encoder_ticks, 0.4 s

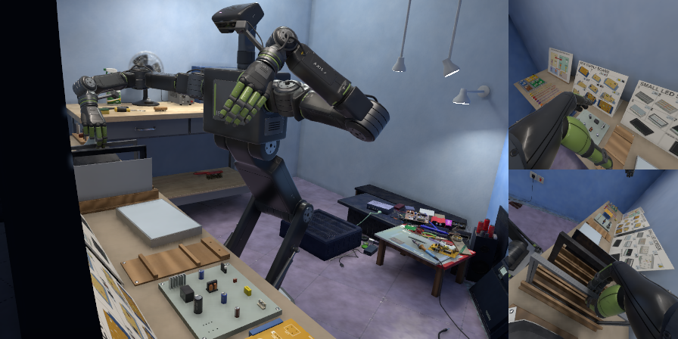R joints 100 81 -104 100 124 -67 -65, 403 -346 176, 0 0 -100, 25 97 0, 0, tips 15 37 124, 24 52 125, 6 52 124, -10 40 58, -21 40 53. L joints 65 76 -25 125 72 -94 91, 438 328 388, 35 -42 -84, -76 -65 1, 96, tips 15 12 123, 21 -106 124, 4 -106 125, -13 -107 122, -28 -104 102. Torso joints 408. Base. Camera 1064 946 513, -73 -62 -29, -66 75 5
3186,2968,863,3191,3460,1288,1313,0,15,37,124,24,52,125,6,52,124,-10,40,58,-21,40,53,2786,2916,1761,3475,2871,984,3083,96,15,12,123,21,-106,124,4,-106,125,-13,-107,122,-28,-104,102,408,0,0,2048

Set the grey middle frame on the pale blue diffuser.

3257,2963,910,3182,3472,1191,1375,0,16,52,119,22,45,122,5,46,121,-10,41,58,-21,41,52,2785,2917,1761,3476,2871,985,3083,96,15,12,123,21,-106,124,4,-106,125,-13,-107,122,-28,-104,102,409,0,0,2048
